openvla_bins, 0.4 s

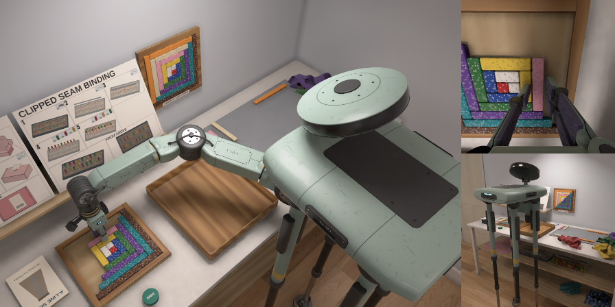R -442 275 1304, -2 67 74, -68 -55 48, 29. Base. Camera 1203, 2 -67 -74

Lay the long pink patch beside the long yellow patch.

132 115 117 128 130 131 61 128 128 128
